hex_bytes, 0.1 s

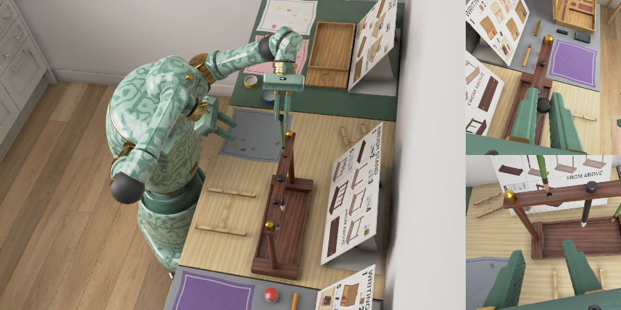R -146 1224 1022, 69 72 -5, -9 1 -100, 42. L 6 1139 988, -14 66 -74, -98 0 19, 14. Base. Camera 1627, -9 79 60, 99 12 0

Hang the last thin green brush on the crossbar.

8008008008008008009D67D27F3832800800800FFF800800800
